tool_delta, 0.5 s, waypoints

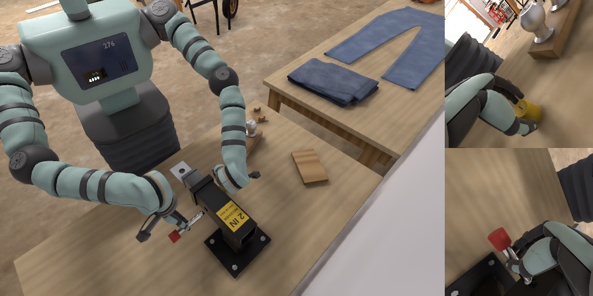R -130 630 250, 56 79 -24, -55 57 60, 10, tips 13 27 104, 18 49 105, 4 49 104. L -30 727 443, 0 100 0, 49 0 -87, 40, tips 13 -13 104, 18 -65 106, 3 -65 105. Base. Camera 765, -3 77 64, 100 4 0

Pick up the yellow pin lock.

R500500500500500500490t501515495i499489495m500494497 L500500505500500500483t500492500i500511500m500509500 B500500500
